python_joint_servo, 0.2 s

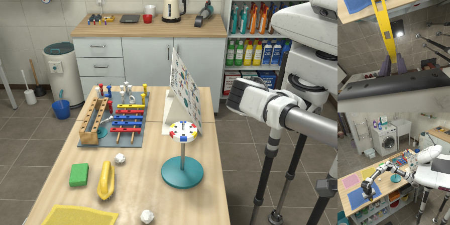R joints 2 116 -81 86 -64 100 126, 603 375 1186, 0 0 -100, -60 -80 0, 17. Torso joints 688. Base. Camera 1094 464 1741, -45 -69 -57, -83 55 -1
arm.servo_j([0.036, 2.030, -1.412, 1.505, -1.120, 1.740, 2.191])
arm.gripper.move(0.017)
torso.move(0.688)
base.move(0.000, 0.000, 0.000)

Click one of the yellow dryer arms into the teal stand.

arm.servo_j([0.038, 2.030, -1.410, 1.508, -1.119, 1.740, 2.192])
arm.gripper.move(0.000)
base.move(-0.013, -0.034, -0.057)
